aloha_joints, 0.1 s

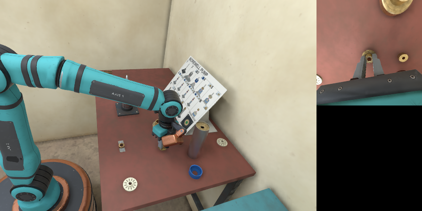R joints -5 2 105 0 73 54, 663 51 33, 0 0 -100, 76 65 0, 18. Camera 559 -475 624, 9 81 -58, 99 -4 11
[-0.084, 0.029, 1.833, 0.002, 1.273, 0.940, 0.16]

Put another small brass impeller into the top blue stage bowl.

[-0.130, -0.008, 1.782, 0.002, 1.362, 0.915, 0.11]
